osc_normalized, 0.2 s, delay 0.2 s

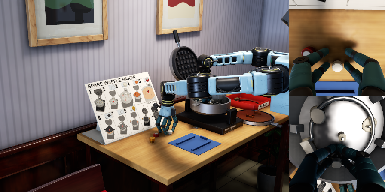R 523 31 123, 0 0 -100, -94 34 1, 0, tips 19 -7 131, 19 6 130, -19 18 131, -19 -19 131. L 558 282 19, 0 0 -100, -1 -100 0, 32, tips 19 24 131, 19 -24 131, -19 -24 131, -19 24 131. Base. Camera -495 1502 664, 68 -68 -28, -71 -71 1

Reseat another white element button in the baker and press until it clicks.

[0.000, 0.000, 0.000, 0.000, 0.000, 0.000, 1.00, 0.000, 0.000, 0.000, 0.000, 0.000, 0.000, 0.000, 0.000, 0.000, 0.000, 0.000, 0.000, 0.000, 0.000, 0.000, 0.000, 0.000, 0.000, 0.41, 0.000, 0.000, 0.000, 0.000, 0.000, 0.000, 0.000, 0.000, 0.000, 0.000, 0.000, 0.000, 0.000, 0.000, 0.000]
